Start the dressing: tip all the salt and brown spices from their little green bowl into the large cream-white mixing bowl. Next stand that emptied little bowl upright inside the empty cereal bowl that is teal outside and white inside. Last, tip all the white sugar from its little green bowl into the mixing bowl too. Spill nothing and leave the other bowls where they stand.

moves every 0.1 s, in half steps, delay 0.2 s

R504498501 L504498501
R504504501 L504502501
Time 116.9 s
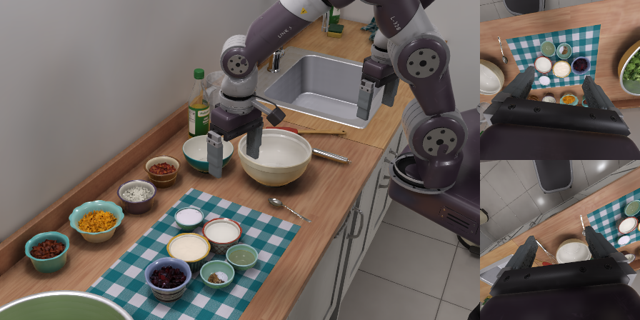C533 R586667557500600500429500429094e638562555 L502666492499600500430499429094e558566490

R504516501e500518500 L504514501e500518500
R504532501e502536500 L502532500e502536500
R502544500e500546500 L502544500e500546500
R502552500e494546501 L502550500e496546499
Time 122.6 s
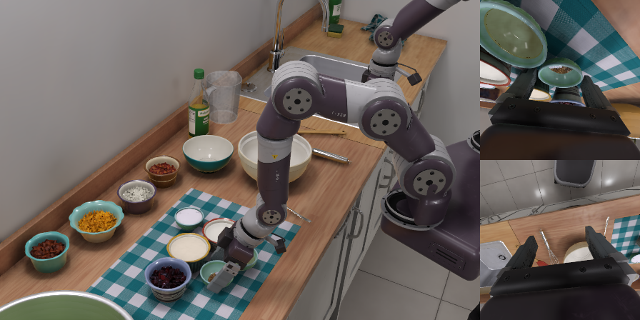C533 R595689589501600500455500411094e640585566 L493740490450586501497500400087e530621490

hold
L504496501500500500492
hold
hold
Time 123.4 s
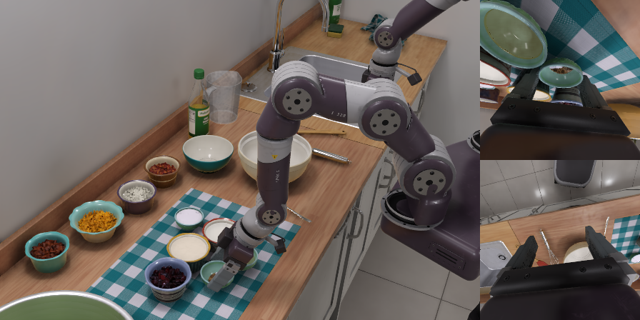C533 R595689589501600500455500411094e640585566 L493740490450587501497500400077e530622490

L503482496
L503466494
L504444499
L507424509500502500500
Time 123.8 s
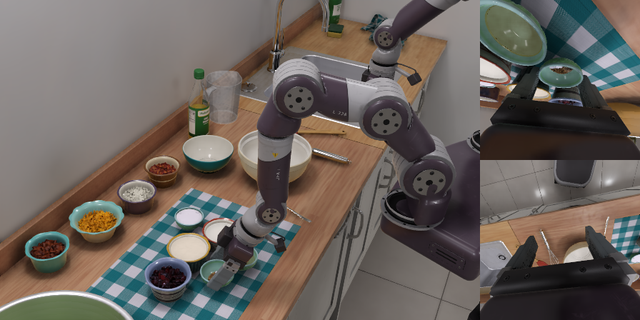C533 R595689589501600500455500411094e640585566 L493738490450587501497500400077e531620489

L510412528500508500500
L513410547500512500500
L520420568500518500500
L527436585500524500500
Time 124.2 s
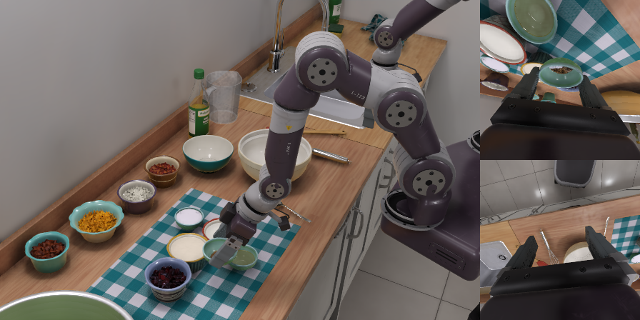C533 R595689589501600500455500411094e640585566 L494722494450587503494500400077e540607490

L530452596502530500500
L531466602502532500500
L534478605502532500500
L534484607502532500500
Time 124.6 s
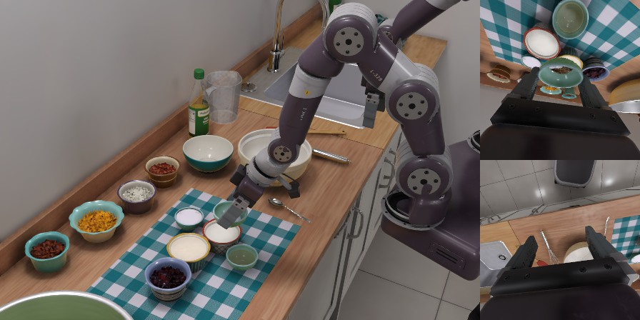C533 R595689589501600500455500411094e640585566 L500709512451587512476499403077e553596498

L536488609500534500500
L536490609500534500500
L536494607502532498500
L536498607502530498500
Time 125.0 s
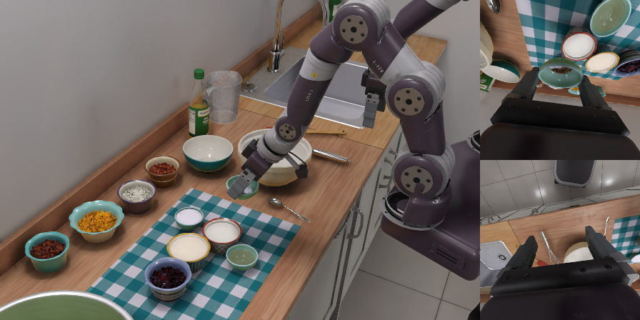C533 R595689589501600500455500411094e640585566 L507707535455587522454499411077e559594507

L536500607502526498500
L535500603501522496500
L528498581501516494500
L521498558501508494500
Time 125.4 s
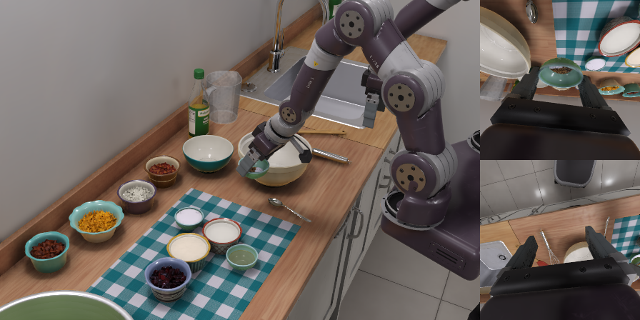C533 R595689589501600500455500411094e640585566 L513707555461587530438500421077e562596516

L517498545501504494500
L516498543499502494500
R502498498 L518498543499502494500
L518498541499502494500
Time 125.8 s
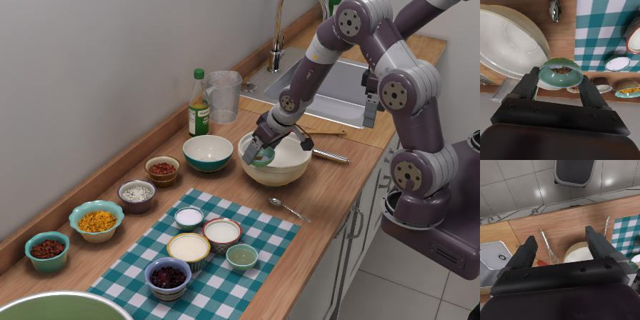C533 R595689589501600500455500411094e641585566 L518707570468589533433503426077e563597522

Re500502500 L515500535499498494500e498502526
L511500530499496496500
L511500530499496496500
L514498528499498496500
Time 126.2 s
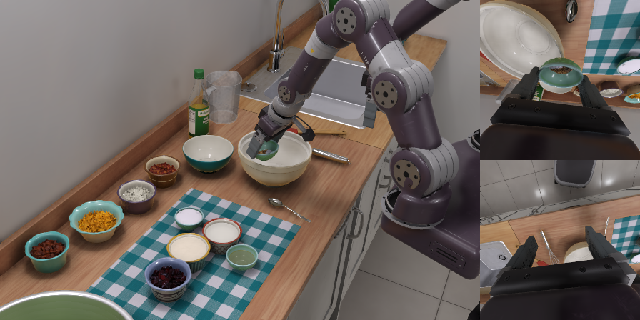C533 R595689589501600500455500411094e641585566 L520707577473591532433506426077e563598527

L513498530501498494500
L516500541502492490500
L522502564500484486500
L527502575499478482500
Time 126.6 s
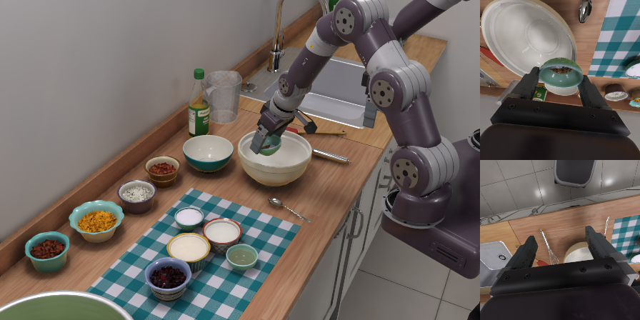C533 R595689589501600500455500411094e641585566 L523708585476592531435509424077e563600531

L522500564501476484500
L517500545502478488500
L512498528501484492500
L508498515501490494500
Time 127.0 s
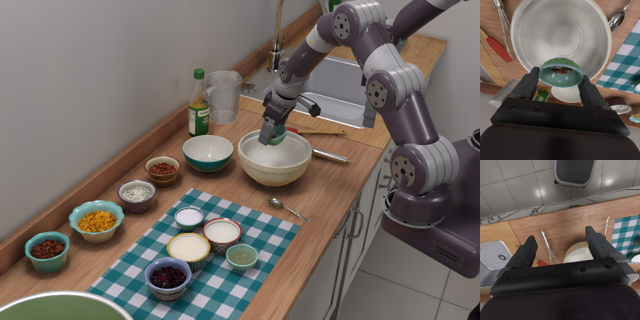C533 R595689589501600500455500411094e641585566 L528708599483595527450515415077e564606539

hold
hold
hold
hold
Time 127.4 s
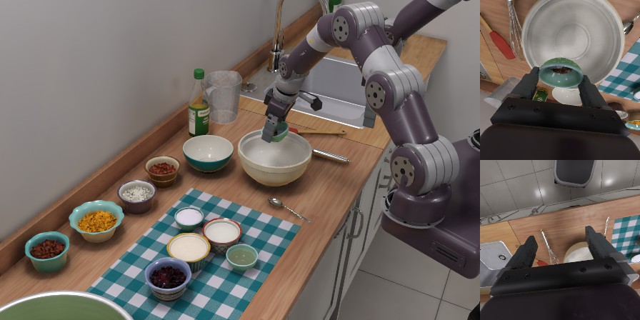C533 R595689589501600500455500411094e641585566 L529708602485595526456517412077e565608542

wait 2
L501496496
hold
L500498498
hold
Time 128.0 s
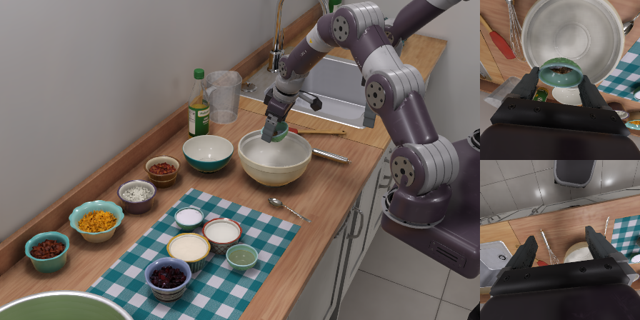C533 R595689589501600500455500411094e641585566 L529708602485595526456517412077e565608542

L500498498500498500500
L502498498500490498500
L502498498501482494500
L502498498503474492500
L500496498504468490500
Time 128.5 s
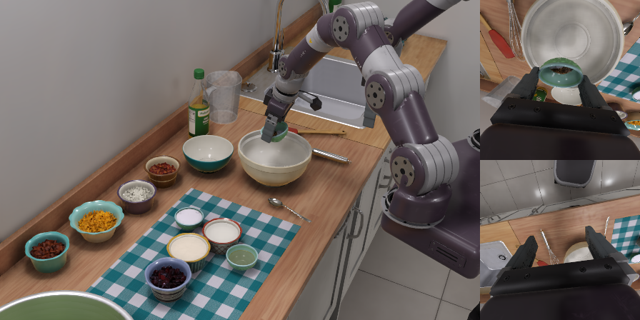C533 R595689589501600500455500411094e641585566 L529708602484595526459517410077e565608542

L502496498504466490500
L502498498504464490500
L502498498506464491500
L500498498506466491500
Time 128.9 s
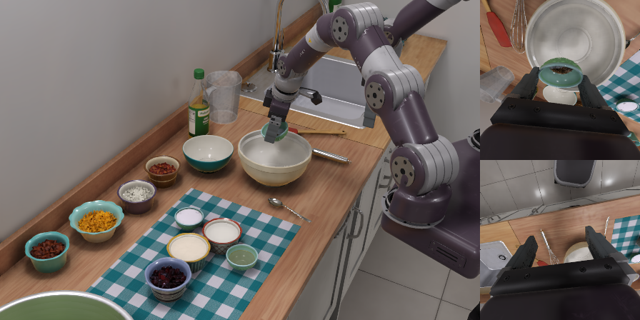C533 R595689589501600500455500411094e641585566 L529708602485596525478521405077e565609542

L500498498505466493500
L502498498505464493500
L502496498507464493500
L500496498509464493500
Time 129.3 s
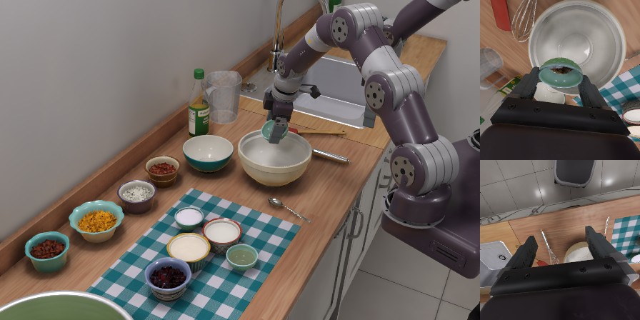C533 R595689589501600500455500411094e641585566 L529708602486596524506525403077e564609542

L501498496509466491500
L503498496509466491500
L502498498511466494500
L500498500513466494500
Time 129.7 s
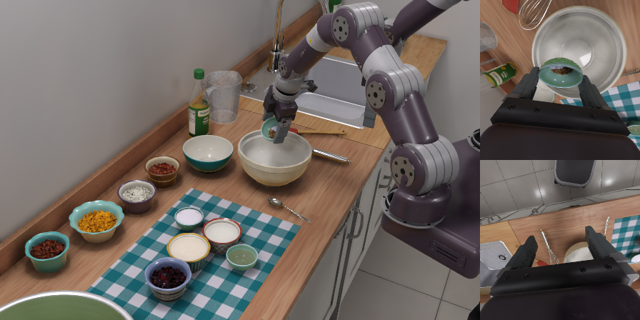C533 R595689589501600500455500411094e641585566 L529708602485595526537530412077e565608542

L500496500513466494500
L502496498513466494500
L502498498517468497500
L502498498519468497500
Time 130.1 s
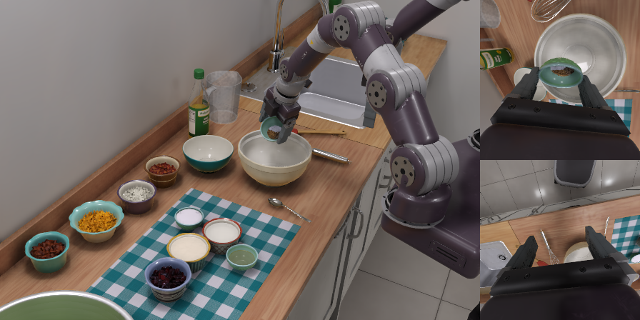C533 R595689589501600500455500411094e641585566 L528708602483594530557534425077e565607541

L500496500521470495500
L500496500523472497500
L500496498525472498500
L502498498529476498500
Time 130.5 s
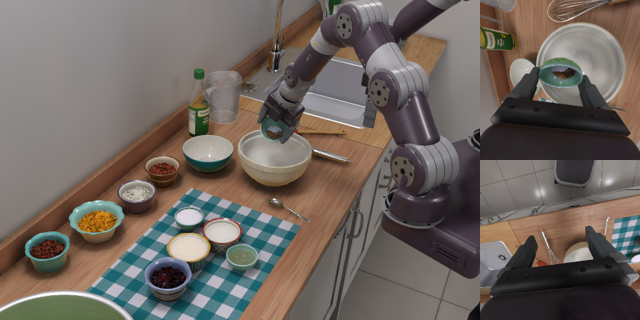C533 R595689589501600500455500411094e641585566 L528708603478590538576540450077e566606539

Re498498500 L500496500530478501500e506506491
L502496500530480503500
L502496500532482503500
L500496500534486505500
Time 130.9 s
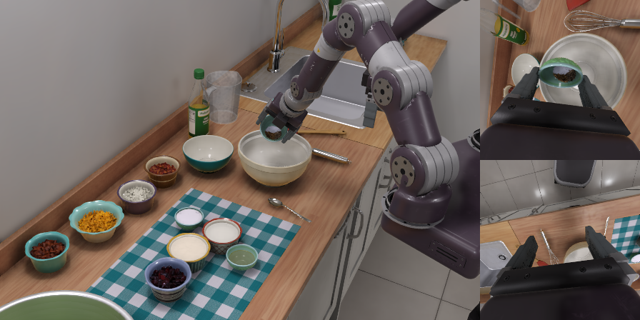C533 R595689589500600500455500411094e641585566 L528708603470581551584547474077e567606538

L500496500536488506500
L500496500536490506500
L500496500535490508500
L500494500537492508500
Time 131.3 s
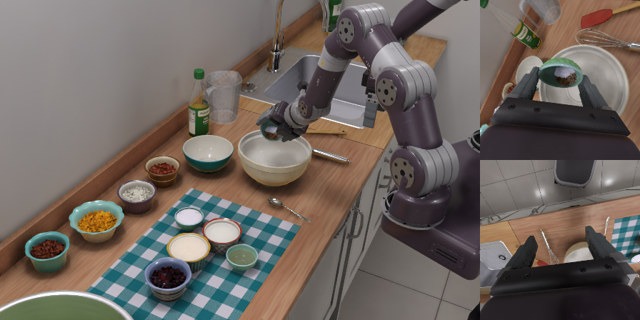C533 R595689589501600500455500411094e641585566 L528708603461565565585553497077e567608538

L500494500537494508500
L500496500537494510500
L500494500537496510500
L502494500537498510500
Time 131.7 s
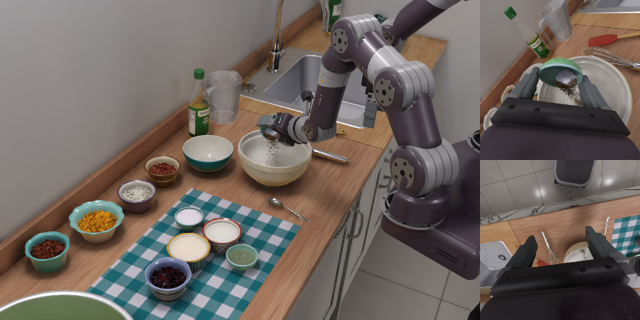C533 R595689589501600500455500411094e641585566 L528707603454543578582555517077e565616542

L502496500531498509500
L500496498523498508500
L500496498514498504500
L502496498506500501500
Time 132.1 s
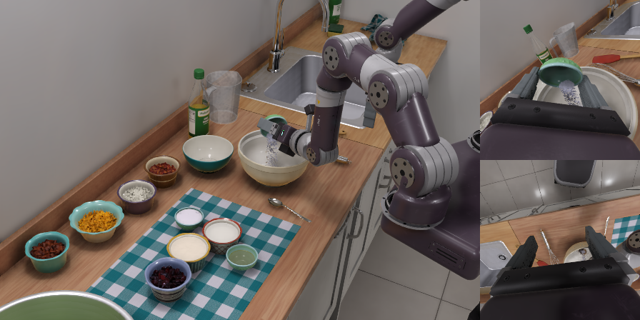C533 R595689589501600500455500411094e641585566 L528707604450519585577554533077e562628546

L502498498502500500500
hold
hold
hold
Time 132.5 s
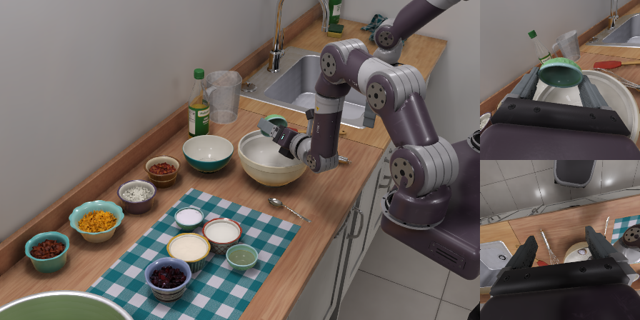C533 R595689589501600500455500411094e641585566 L528706603449513585576553537077e562631547

hold
L492494501493500505500
L484492501486500512500
L482494501477502517500
L482494501471502518500
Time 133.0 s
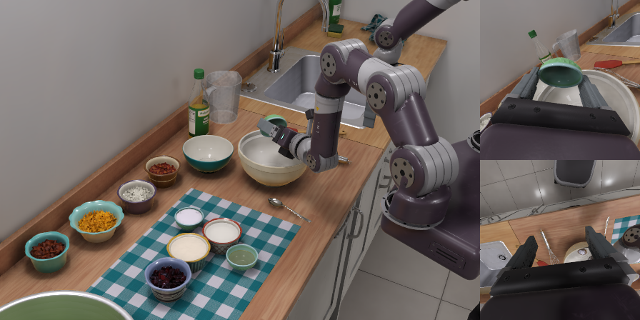C533 R595689589501600500455500411094e641585566 L527706604449514585575555536077e562630546

L484494501467504519500
L484496499467506519500
L482498499467506517500
L480498499467506517500
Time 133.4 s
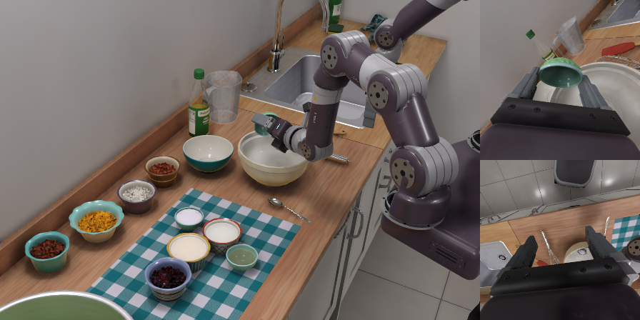C533 R595689589501600500455500411094e641585566 L523705604448524582567571522077e561624544

L480498501467508517500
L482498501469510517500
L482498501469512515500
L480498501467512515500
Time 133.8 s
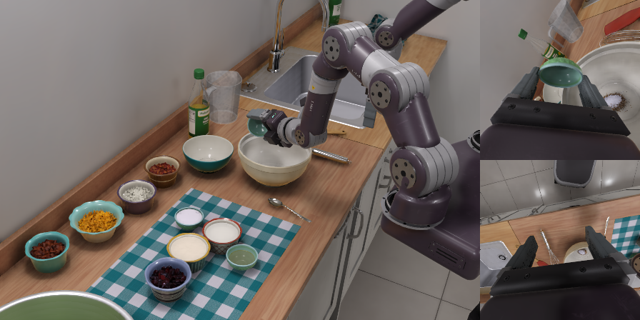C533 R595689589501600500455500411094e641585566 L519705605448536578559581502077e561619541

L478498501467512515500
L478498501469514515500
L480500501470516513500
L480502501468516513500
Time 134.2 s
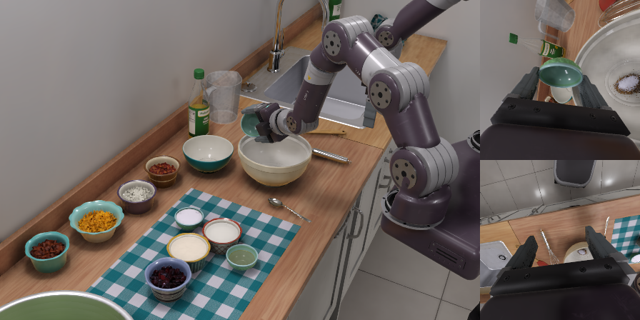C533 R595689589501600500455500411094e641585566 L513706605450549571546585473077e560615539

L478500501468516513500
L478500501470518511500
L475500502470520509500
L475502502470520509500
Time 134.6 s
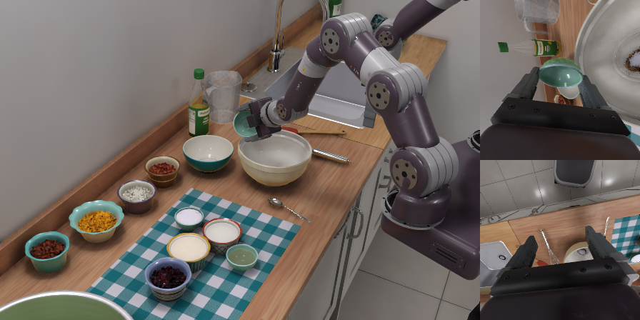C533 R595689589501600500455500411094e641585566 L508706606452561563532579448077e559614538

L476504500470520509500
L476502500472522510500
L477502503472524508500
L477504503473524506500
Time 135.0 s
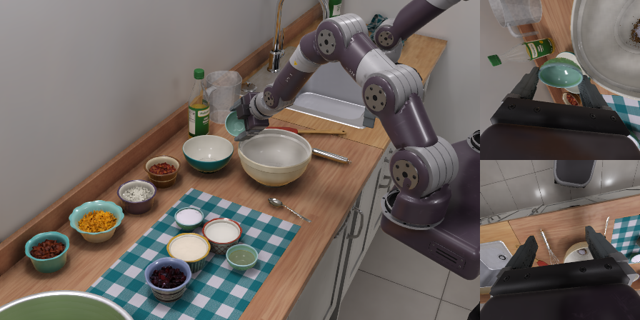C533 R595689589501600500455500411094e641585566 L502707607456571555517567427077e556614539

L473506502473524506500
L471508502471524506500
L469510501471522506500
L465514501470520508500
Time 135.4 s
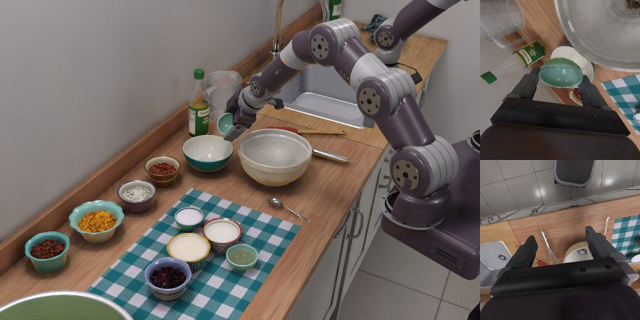C533 R595689589501600500455500411094e641585566 L497709607462580546499550413077e553618540

L463522502473520514500
L463528504477522519500
L467536505477524519500
L473542502477524519500
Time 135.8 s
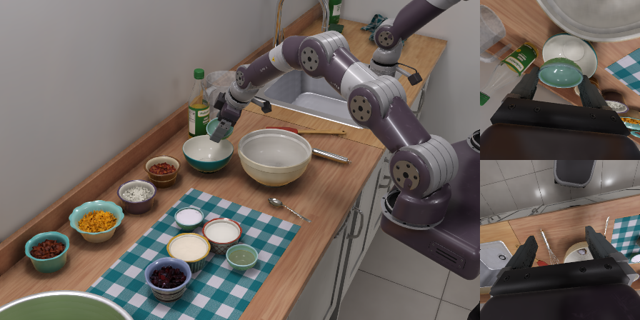C533 R595689589501600500455500411094e641585566 L489713608463587533482528406077e549627543

L484546501477524517500
L490548500480522513500
L496552499489516508500
L500552500495508505500
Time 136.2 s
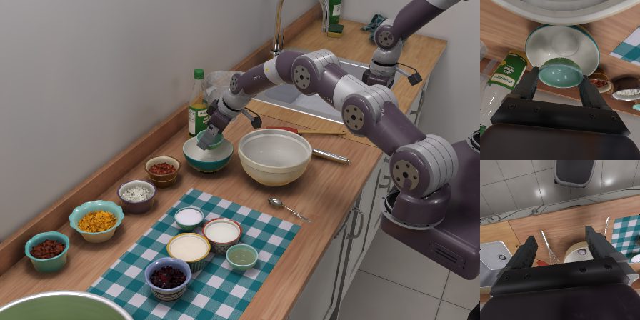C533 R595689589501600500455500411094e641585566 L482722609457587525462507408077e547640547

L500540500
L502526498
hold
hold
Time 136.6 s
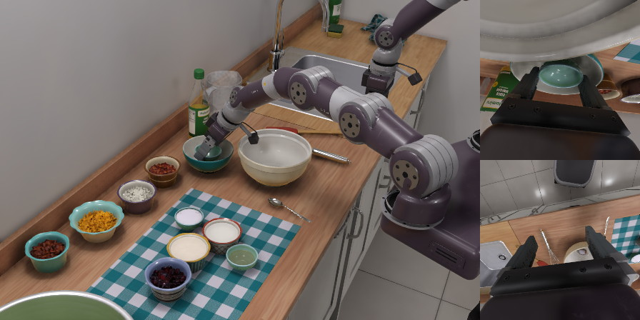C533 R595689589501600500455500411094e641585566 L481733609455587522455500411077e546650549

L502496498
L502498498
hold
L502502500
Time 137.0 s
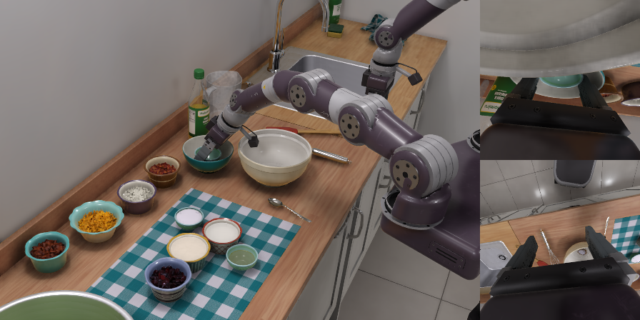C533 R595689589501600500455500411094e641585566 L481735609455586522455500411077e546651549

L503506505
L503506505
L503506505
L504506503
L504508501
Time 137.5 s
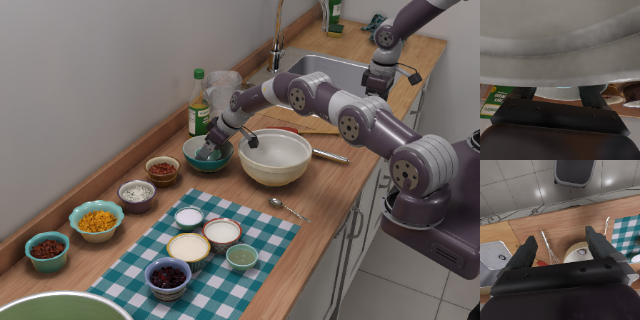C533 R595689589501600500455500411094e641585566 L482736610455587522455500410077e546653550

L502508498
L502508498
L502498498
hold
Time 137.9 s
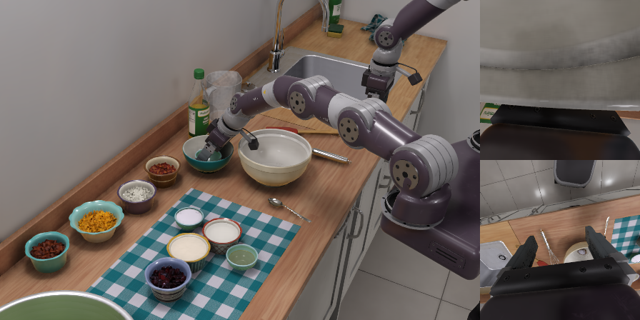C533 R595689589501600500455500411094e641585566 L482738611455586522455500411077e547656550

L500498498
hold
hold
hold
